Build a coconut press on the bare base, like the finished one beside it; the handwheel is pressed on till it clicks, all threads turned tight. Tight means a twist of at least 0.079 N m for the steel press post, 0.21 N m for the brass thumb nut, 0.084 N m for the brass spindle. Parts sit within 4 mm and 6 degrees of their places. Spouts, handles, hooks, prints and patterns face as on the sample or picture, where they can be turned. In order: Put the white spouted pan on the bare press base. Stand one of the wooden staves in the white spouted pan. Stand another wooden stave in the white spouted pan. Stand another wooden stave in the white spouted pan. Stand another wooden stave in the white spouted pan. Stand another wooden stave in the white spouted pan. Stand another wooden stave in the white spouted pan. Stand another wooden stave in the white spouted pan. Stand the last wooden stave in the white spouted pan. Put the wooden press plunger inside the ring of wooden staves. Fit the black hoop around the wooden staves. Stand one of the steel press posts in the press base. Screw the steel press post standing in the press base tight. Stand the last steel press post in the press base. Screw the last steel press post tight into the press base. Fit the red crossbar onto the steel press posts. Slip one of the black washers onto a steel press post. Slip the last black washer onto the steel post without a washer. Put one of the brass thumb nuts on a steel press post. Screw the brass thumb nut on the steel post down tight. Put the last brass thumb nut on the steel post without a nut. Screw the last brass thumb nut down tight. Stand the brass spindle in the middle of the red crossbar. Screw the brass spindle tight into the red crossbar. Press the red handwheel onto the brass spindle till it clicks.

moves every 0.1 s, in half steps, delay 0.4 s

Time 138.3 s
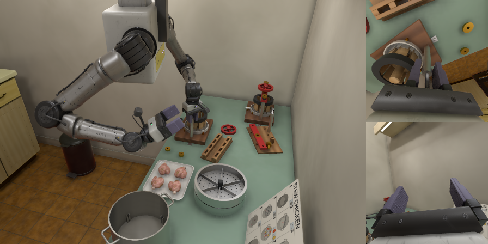C533 R495624453585450520518491402094e379633467 L510701563500600500429500430028e495655643

L500500500502434499500
L500500500500472500500
hold
hold
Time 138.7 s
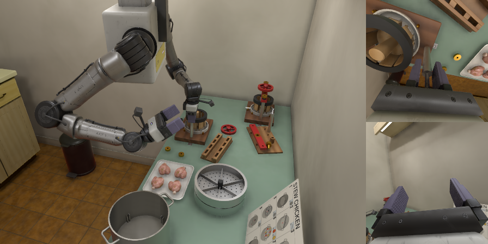C533 R495624453585450520518491402094e379633467 L509701563500600500501500400028e481661639

hold
L500500500500500500500
hold
hold
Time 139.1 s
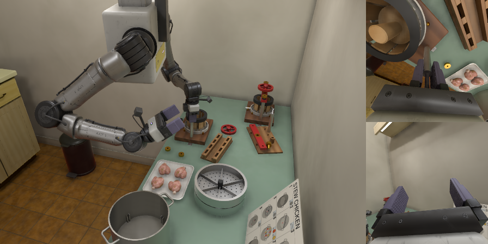C533 R495624453585450520518491402094e379633467 L510701563500600500522500403018e479662638

L500500500500546500500
L500500500500592500500
L500500500500606500500
L500500500500608500500
L500500500500608500500
L500500500500608500500e567468510
L500500500500608500500
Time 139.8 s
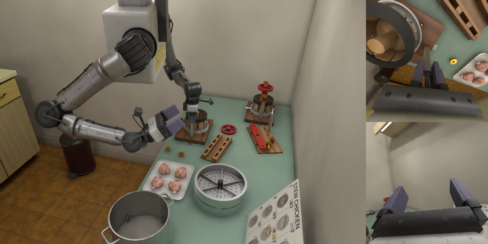C533 R495624453585450520518491402094e379633467 L510701563500600500479500402018e489658642

L500500500500608500500
L500500500500608500500
L500500500500608500500
L500500500500608500500
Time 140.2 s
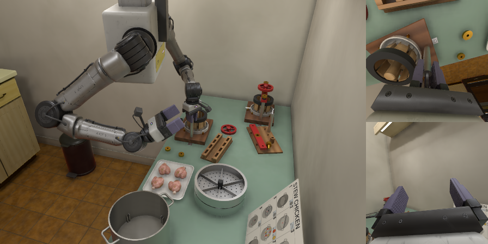C533 R495625453585450520518491402094e379633467 L510701563500600500414500449018e503651644

L500500500500608500500
L500500500500608500500
L499500498500608500500e555464484
L499500498500608500500
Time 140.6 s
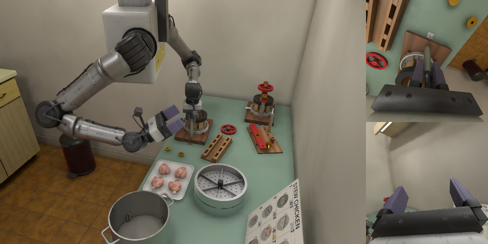C533 R495624453585450520518491402094e379633467 L510701563500600500404500528018e514645644

L500500500500608500500
L500500500500608500500
L500500500500608500500
L500500500500608500500
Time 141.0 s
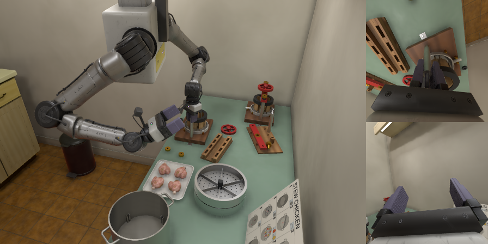C533 R495624453585450520518491402094e379632467 L510701563500600500456500590018e526637641

L500500500500608500500
L500500500500608500500
L500500500500608500500
L500500500500608500500e531470468
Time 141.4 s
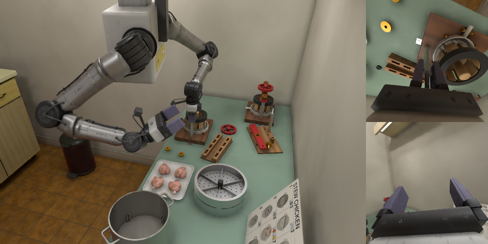C533 R495625453585450520518491402094e379633467 L510701563499600500536500593018e536629636

L500500500500600500510
L500500500500566500509
L500500500500528500500
hold
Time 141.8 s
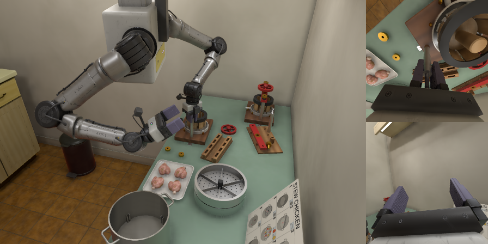C533 R495624453585450520518491402094e379632467 L510701563500600500593500537018e545620628

hold
L502500499500500500500
hold
hold
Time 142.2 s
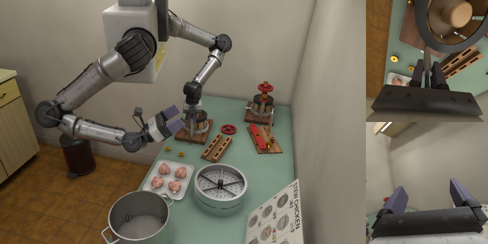C533 R495625453585450520518491402094e379632467 L509701563500600500600500497028e548617624

hold
L499500498500454500500
L499500498500408500500
L497502503500394500500
L501500502499394498500
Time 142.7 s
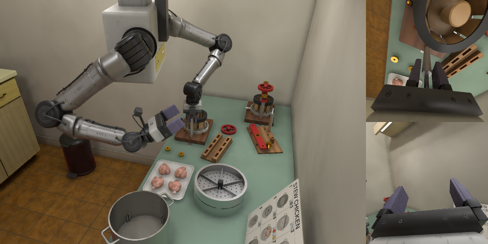C533 R495624453585450520518491402094e379632467 L510701563500600500600500496027e548617624

L500500500499392498500
L500500500500392500500
L500502500500394500500
L500502500502394499500
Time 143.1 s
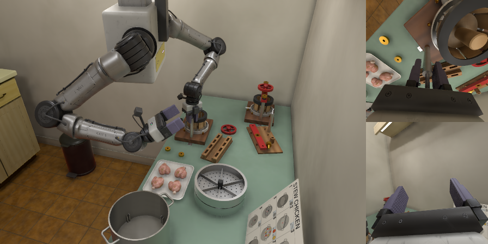C533 R495624453585450520518491402094e379632467 L510701563500600500576500565027e539626633

L500500500500394500500
L500500500500394500500
L500500500500392500500
L499500498500394500500
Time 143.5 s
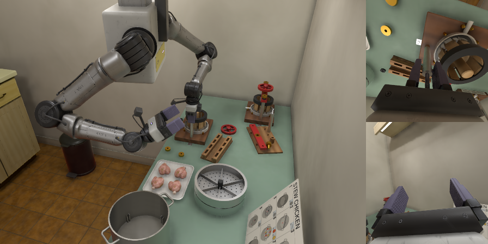C533 R495624453585450520518491402094e379632467 L510701563500600500504500600027e528635639

L500500500502394499500
L500500500502394499500
L500500500499392498500
L498500501499392498500
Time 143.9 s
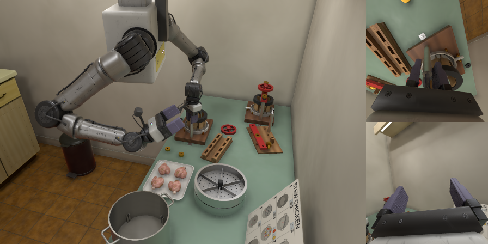C533 R495624453585451520518491402094e379632467 L510701562499600500430500571027e517643643

L498502501500394500500
L499502498500394500500
L502500499500392500500
L500500500500392500500
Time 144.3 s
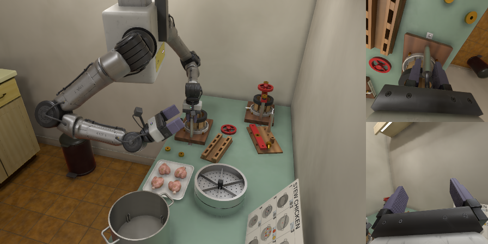C533 R495624453585450520518491402094e379632467 L510701563500600500400500497027e505650644

L500500500502394499500
L499500498502394499500
L499500498500394500500e438526477
L500500500500400500473
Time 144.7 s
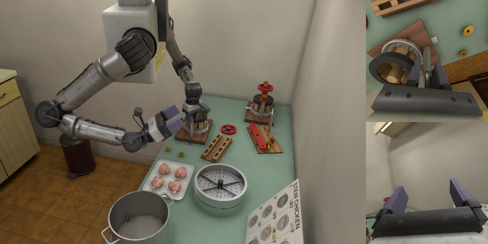C533 R495624453585450520518491402094e379632467 L510701563500600500434499425027e492656643

L501500502500434500500
L500500500500472500500
hold
hold
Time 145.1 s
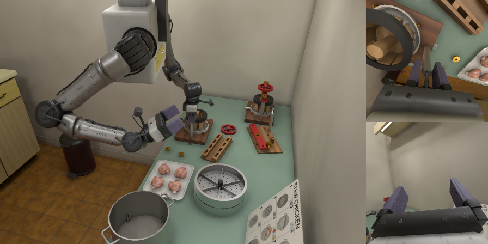C533 R495625453585450520518491402094e379632467 L510701563500600500507500400027e478662638

hold
hold
hold
L500500500500546500500
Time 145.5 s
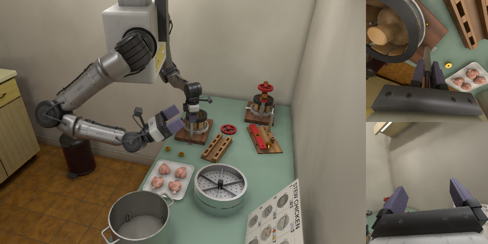C533 R495624453585450520518491402094e379632467 L510701563499600500519500402018e476663636

L500500500500592500500
L500500500500606500500
L500500500499606498500
L500500500500608500500e570470519
L500500500500610500500
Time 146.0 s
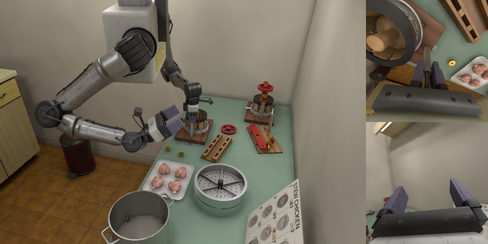C533 R495624453585450520518491402094e379632467 L510701563499600500485500401018e482661639

L500500500500608500500
L500500500500608500500
L500500500500606500500
L500500500500606500500
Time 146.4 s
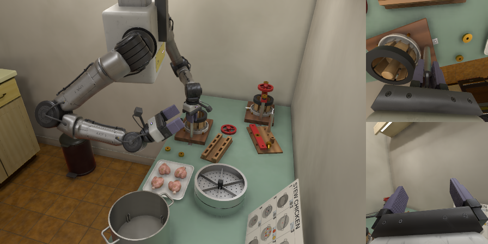C533 R495625453585450520518491402094e379633467 L510701563500600500417500443018e497654643

L500500500500608500500
L500500500500610500500
L500500500500608500500e556464491
L500500500500606500500
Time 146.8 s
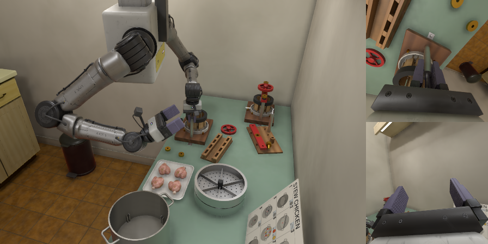C533 R495624453585450520518491402094e379633467 L510701563500600500402500521018e509648644

L500500500500608500500
L500500500500608500500
L500500500500608500500
L500500500500610500500
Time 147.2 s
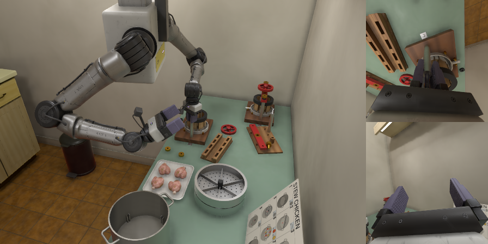C533 R495624453585450520518491402094e379632467 L510701563500600500449500586018e520640642

L500500500500608500500
L500500500500608500500
L500500500500608500500
L500500500500608500500
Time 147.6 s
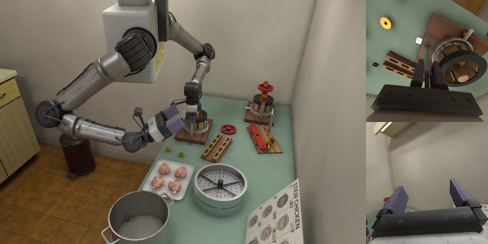C533 R495625453585450520518491402094e379632467 L510701563500600500529500596018e531633638

L500500500500608500500
L500500500500600500510
L500500500502566499500
L500500500502528499500
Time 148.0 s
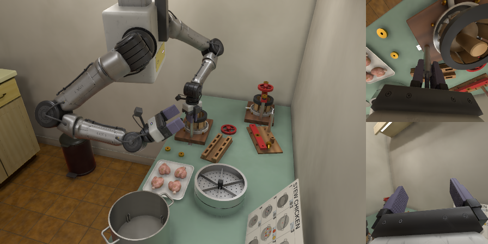C533 R495624453585450520518491402094e379632467 L510702563500600500590500544018e542624631

L500500500500508500500
hold
hold
hold
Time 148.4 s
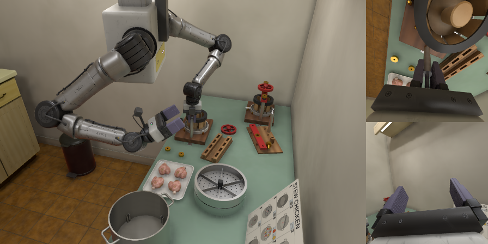C533 R495624453585450520518491402094e379632467 L509702563500600500600500494024e548617624

hold
L500500500500454500500
L500500500500408500500
L498500501500392500500
L502500499500392500500
L502502499500392500500
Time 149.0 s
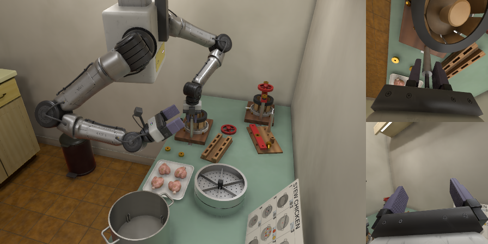C533 R495624453585450520518491402094e379632467 L510701562500600500600500507028e547619626

L500502500500392500500
L498500501502392499500
L498500501502392499500
L500500500499394498500
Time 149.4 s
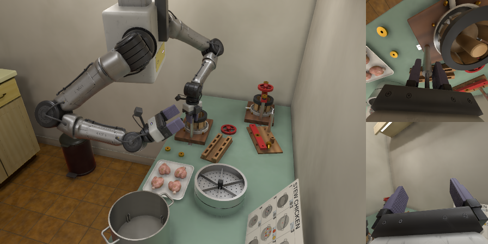C533 R495624453585450520518491402094e379632467 L510702562499600500563500578028e536629635

L500500500499392498500
L500500500500392500500
L499500498500392500500
L500502500500392500500
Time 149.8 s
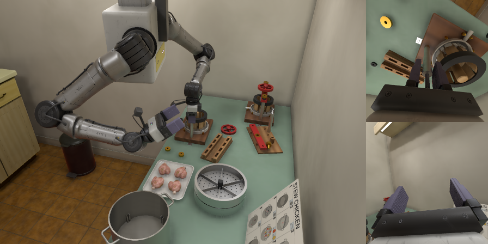C533 R495624453585451520518491402094e379632467 L510702563500600500486500599028e525637641

L500502500500394500500
L500500500502392499500
L500500500500392500500
L500500500500392500500
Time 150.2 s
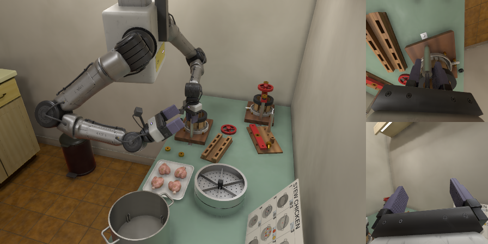C533 R495624453585450520518491402094e379632467 L509702563500600500418500557028e514645644

L500500500502392499500
L499500498502392499500
L499500498499392498500e444528490
L500500500499392498500
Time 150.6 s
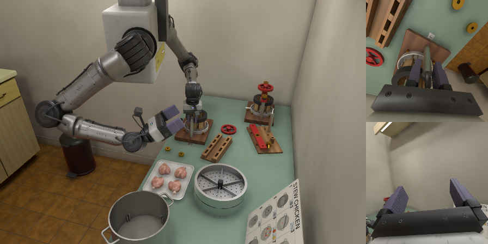C533 R495624453585450520518491402094e379632467 L510702563499600500402499479028e502651644

L500500500500392500500
L499500498500394500500
L500500500502400499473
L500500500502434499500
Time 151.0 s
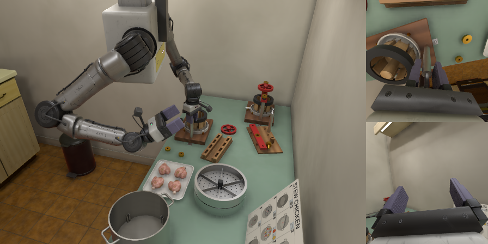C533 R495625453585450520518491402094e379633467 L510702563500600500450500414028e489658642

L500502500500472500500
L501500502500492500500
L500500500
hold
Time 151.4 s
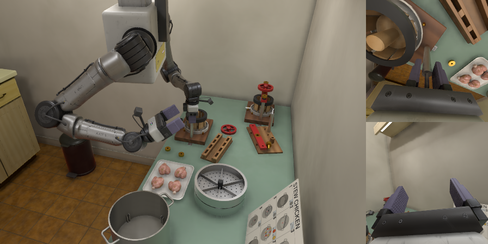C533 R495624453585451520518491402094e379633467 L509702563500600500516500401028e476663636

hold
hold
hold
L500500500500546500500e537486518
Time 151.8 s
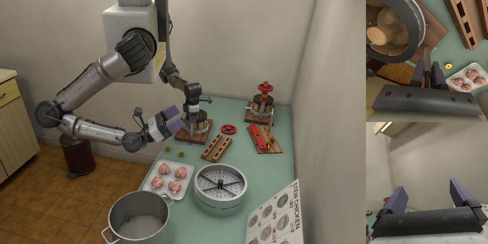C533 R495624453585450520518491402094e379633467 L510702563500600500520500402018e475663636

L500500500500592500500
L500500500500608500500
L500500500500608500500
L500500500500608500500
L500500500500608500500
L500500500500608500500
